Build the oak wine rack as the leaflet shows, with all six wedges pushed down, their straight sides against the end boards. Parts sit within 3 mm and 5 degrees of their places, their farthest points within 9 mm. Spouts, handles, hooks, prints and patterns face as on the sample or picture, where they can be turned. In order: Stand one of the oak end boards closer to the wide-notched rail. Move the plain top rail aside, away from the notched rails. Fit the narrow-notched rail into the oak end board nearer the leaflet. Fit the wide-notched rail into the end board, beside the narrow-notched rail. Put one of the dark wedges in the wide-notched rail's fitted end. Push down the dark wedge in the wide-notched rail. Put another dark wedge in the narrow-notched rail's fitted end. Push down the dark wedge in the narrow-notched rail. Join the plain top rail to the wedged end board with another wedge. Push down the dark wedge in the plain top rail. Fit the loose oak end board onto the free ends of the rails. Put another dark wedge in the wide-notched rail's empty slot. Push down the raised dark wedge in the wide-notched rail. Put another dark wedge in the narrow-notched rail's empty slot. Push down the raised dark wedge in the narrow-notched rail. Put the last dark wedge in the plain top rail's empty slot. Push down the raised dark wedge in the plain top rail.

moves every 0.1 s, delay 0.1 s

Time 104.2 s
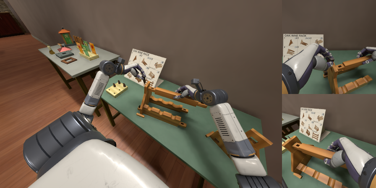C544 R556607360439575525536498593023t515526624i520564626m504564625r487563622l472561609e592605250 L502586379570571489460526412005t516462624i524443626m507443625r490457556l478458551e421614315 E540544

R494500503
R493499503
R494499502
R497499501
hold
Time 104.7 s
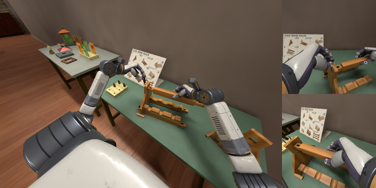C544 R553607361439576525536498593023t515526624i520564626m504564625r487563622l472561609e591605251 L502586379570571489460526412005t516462624i524443626m507443625r490457556l478458551e421614315 E540544

hold
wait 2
R494499502
R489500505
R484500508
R483500508
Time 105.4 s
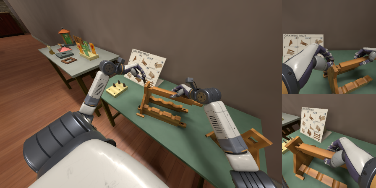C544 R550608363439576524536498593023t515526624i520564626m504564625r487563622l472561609e588604253 L502586379569571489460526412005t516462624i524443626m507443625r490457556l478458551e421614315 E540544

R485499506e496495507
R489499504e501493505
R493500503e503492504
R495502502e503494503
R497500502e502496502
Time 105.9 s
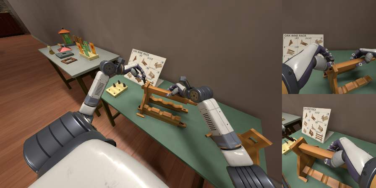C544 R544608365439576525536498593023t515526624i520564626m504564625r487563622l472561609e588602255 L502586379570571489460526412005t516462624i524443626m507443625r490457556l478458551e421614315 E540544

hold
R499499500
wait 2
Rm501492497l499498500 L499507500502500497500
L499514500504500495500
L500518500504500495500
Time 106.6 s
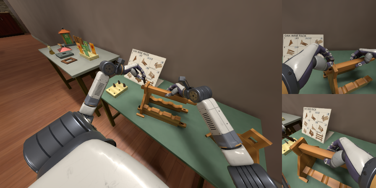C544 R544608365439575525536498593023t514526624i520564626m504564625r487563622l471561609e588602256 L502588379571570490460528413005t516462624i524443626m507443625r490457556l478458551e422617311 E540544

Rl501497499 L500516500503500497500
L500512499502500499500
L500507499
L499504498
L498502497499500501500
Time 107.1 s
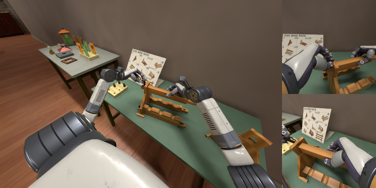C544 R544608365439575525536498593023t515526624i520564626m504564625r487563622l472561609e588602256 L503594379573567493461533414005t516462624i524443626m507443625r490457556l478458551e423621307 E540544

L499500497496500502500
L500499500493500503500
L502498504489500505500
L504499507486500507500
L504500509485500509500
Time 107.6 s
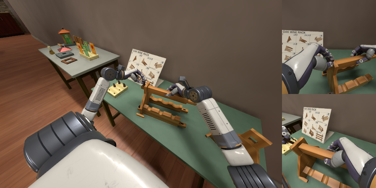C544 R544608365439576525536498593023t515526624i520564626m504564625r487563622l471561609e588602256 L503594379570570485460521411005t516463624i524444625m507443625r490457556l478458551e421616313 E540544

L504502509486500509500
L504505507490499508500
R500500500 L504507505494499506500
L503507503497500504500
R500501500499500501500
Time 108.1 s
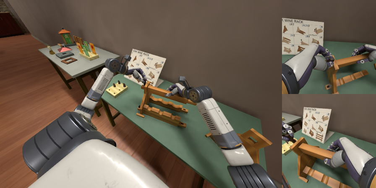C544 R544608365439575525536498593023t515526624i520564626m504564625r487563622l472561609e588602256 L504595383561574473460500409005t517463624i525444625m507443625r490457556l478458551e421608323 E540544

R500501501 L501506501
hold
hold
L501504500t500486495i498508497m499507497
L501503500t500495499i499503499m500502499
L501502500t500501500i500499500m500499500
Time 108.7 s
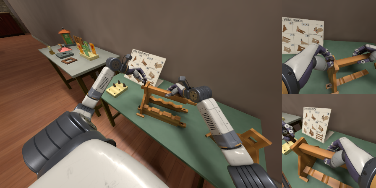C544 R544608365439575524536499593023t515526624i520564626m504564625r487563622l472561609e588602256 L504595383561574472459499409005t517463624i525443626m507443625r490457556l478458551e421608323 E540544

L500501499t500503500i500497500m500497500
L500497499500499504500t500505500i500495500m500495500
L501492499501498508500t499506499i500493499m500493500r500502503l500502504
L502486499502497511500t499505500i499495500m500496501l500501503e500481518
L502484499503497514500t499502500i499498500r500502507l501502506e501476521
